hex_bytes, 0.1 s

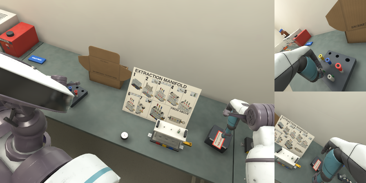R 439 647 414, 0 100 0, 34 0 94, 59, tips 22 3 153, 21 113 155, 9 54 93. L -363 991 792, -2 100 4, 48 5 -88, 0, tips 21 -46 153, 24 -72 154, 9 -54 81. Camera 1063, 8 76 65, 99 -11 0

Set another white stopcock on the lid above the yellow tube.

800800800800800800808800800800800800800800800800855854761801803848FF58008008008008008008007F37FD
